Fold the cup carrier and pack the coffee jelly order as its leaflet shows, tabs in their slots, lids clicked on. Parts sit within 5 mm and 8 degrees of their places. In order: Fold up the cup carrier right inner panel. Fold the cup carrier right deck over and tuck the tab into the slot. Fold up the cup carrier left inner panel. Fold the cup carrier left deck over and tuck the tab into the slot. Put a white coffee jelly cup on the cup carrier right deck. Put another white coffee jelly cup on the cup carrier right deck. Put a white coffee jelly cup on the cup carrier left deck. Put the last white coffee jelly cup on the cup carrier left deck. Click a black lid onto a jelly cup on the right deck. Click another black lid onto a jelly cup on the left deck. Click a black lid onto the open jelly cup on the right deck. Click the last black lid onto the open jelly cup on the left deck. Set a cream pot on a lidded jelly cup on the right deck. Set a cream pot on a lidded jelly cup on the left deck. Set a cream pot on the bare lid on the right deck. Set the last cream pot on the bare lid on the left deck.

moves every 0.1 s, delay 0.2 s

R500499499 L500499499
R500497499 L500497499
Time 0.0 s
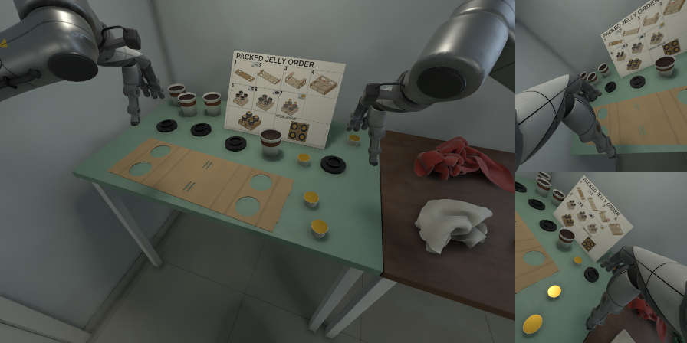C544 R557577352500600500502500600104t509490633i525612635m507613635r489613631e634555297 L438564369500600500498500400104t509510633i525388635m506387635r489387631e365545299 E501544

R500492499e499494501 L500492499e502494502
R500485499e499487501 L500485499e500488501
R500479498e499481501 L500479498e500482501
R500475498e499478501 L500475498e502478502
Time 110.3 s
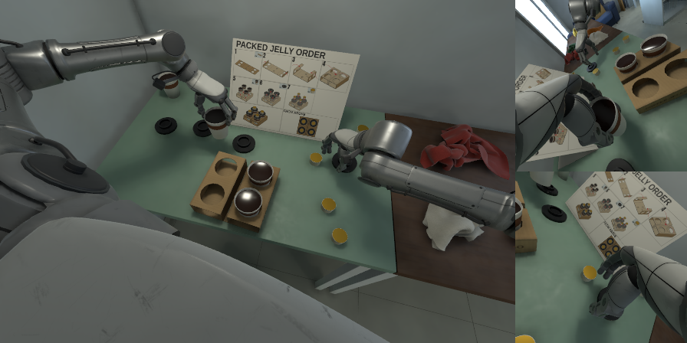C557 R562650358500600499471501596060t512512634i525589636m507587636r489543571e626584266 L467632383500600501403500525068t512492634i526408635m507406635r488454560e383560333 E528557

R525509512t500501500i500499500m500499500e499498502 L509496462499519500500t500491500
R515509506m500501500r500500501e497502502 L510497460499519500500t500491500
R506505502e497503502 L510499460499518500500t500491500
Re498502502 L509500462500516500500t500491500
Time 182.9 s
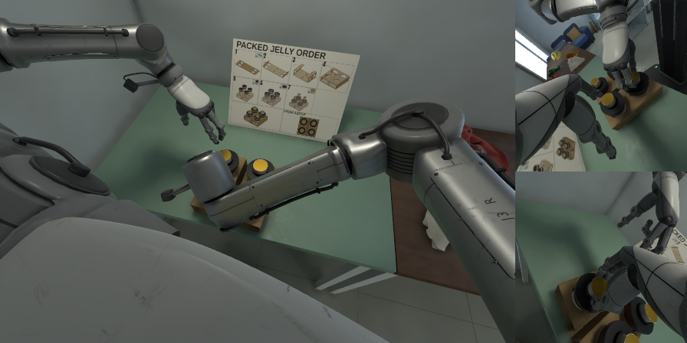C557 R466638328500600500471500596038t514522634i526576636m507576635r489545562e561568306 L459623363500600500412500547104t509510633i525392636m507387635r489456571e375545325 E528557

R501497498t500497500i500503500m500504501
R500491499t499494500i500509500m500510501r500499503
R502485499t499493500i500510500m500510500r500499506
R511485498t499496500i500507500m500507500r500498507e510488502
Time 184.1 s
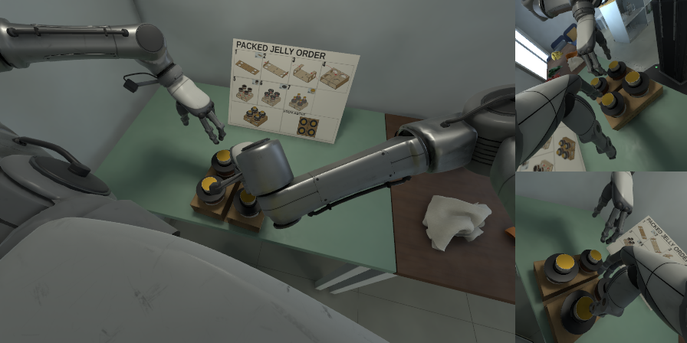C557 R493627327499600500471499596060t512513634i526589635m507589635r489543571e586559303 L459623363500600500412500547104t509510633i525392636m507387635r489456571e375545325 E528557

R538492496t499493500i500507500m500507500
R529494497t498490500i500510500m500510500
R520495498t498489500i500511500m500511500
R510497498t498489500i500511500m500511500e507492496
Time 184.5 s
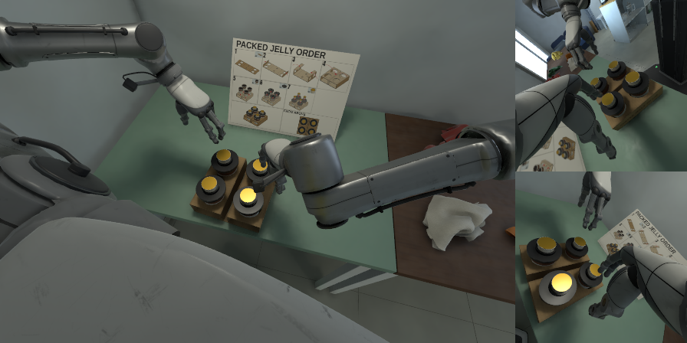C557 R512623325500600500471500596075t511505634i526597636m507597635r489543571e606553294 L458622363500600500412500547104t509510633i525392636m507387635r489456571e375544325 E528557

Rt498489499i500510500m499511500e500495500
Rt499492499i500508499m499509500
hold
hold
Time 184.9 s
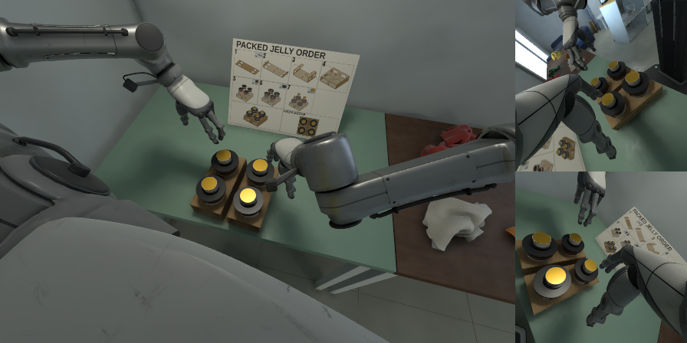C557 R514623325500600500471500596101t509493634i526610636m507609636r489543571e609552292 L458623363500600500412500547104t509510633i525392636m507387635r489456571e375545325 E528557

hold
hold
hold
hold
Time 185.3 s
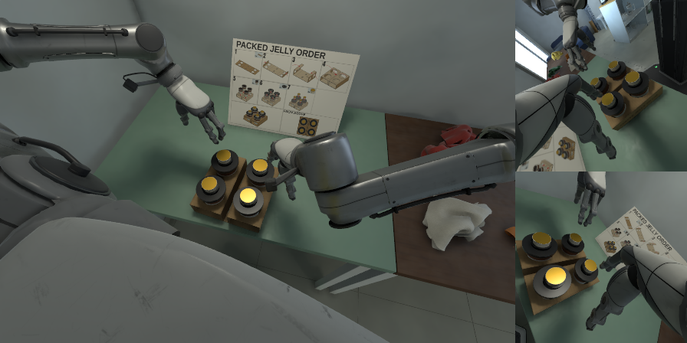C557 R514623325500600500471500596104t509490633i526608636m506613636r489543571e608552292 L459623363500600500412500547104t509510633i525392636m507387635r489456571e375545325 E528557

hold
hold
hold
hold
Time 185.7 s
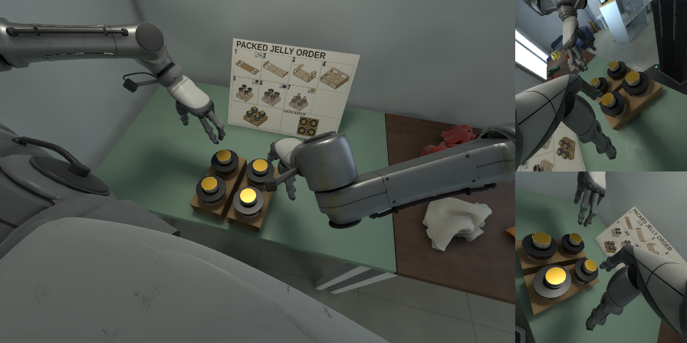C557 R514623325500600500471500596104t509490633i526608636m506613636r489543571e609552292 L459623363500600500412500547104t509510633i525392636m507387635r489456571e375545325 E528557

hold
hold
hold
hold
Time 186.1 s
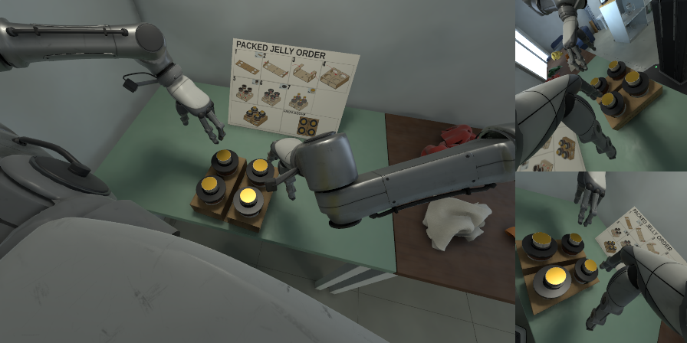C557 R514623325500600500471500596104t509490633i526608636m506613636r489543571e608552292 L459623363500600500412500547104t509510633i525392636m507387635r489456571e375545325 E528557

done
